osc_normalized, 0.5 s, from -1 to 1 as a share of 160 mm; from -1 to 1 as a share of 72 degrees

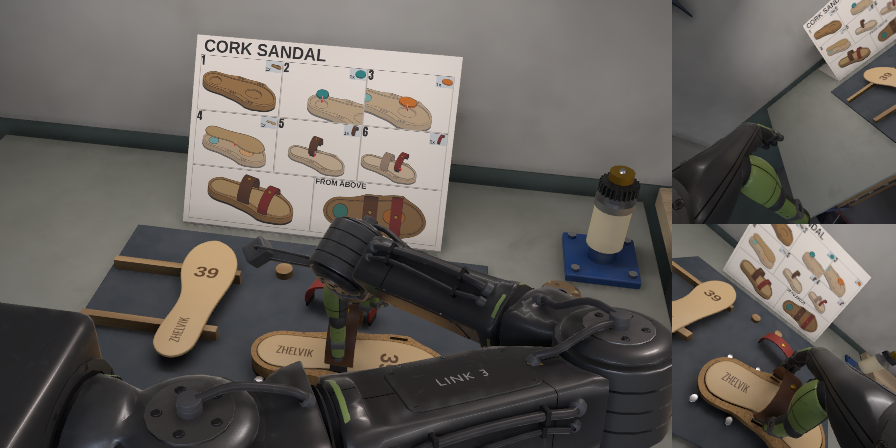R 471 -255 84, -1 2 -100, 100 -2 -1, 71, tips 15 5 125, 23 91 126, 6 91 125, -10 42 56, -22 41 51. L 409 341 268, 0 0 -100, -100 0 0, 96, tips 15 12 123, 21 -106 124, 4 -106 125, -13 -107 122, -28 -104 102. Base. Camera -274 -358 790, 80 12 -59, 16 -99 1

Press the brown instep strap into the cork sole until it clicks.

[-0.014, 0.001, -0.040, -0.019, -0.006, 0.000, -0.18, 0.000, 0.000, 0.000, 0.000, 0.000, 0.000, 0.000, 0.000, 0.000, 0.000, 0.000, 0.000, 0.000, 0.000, 0.000, 0.000, 0.000, 0.000, 0.000, 0.000, 0.000, -1.00, 0.000, 0.000, 0.000, 0.000, 0.000, 0.000, 0.000, 0.000, 0.000, 0.000, 0.000, 0.000, 0.000, 0.000, 0.000, 0.000, 0.000, 0.000]
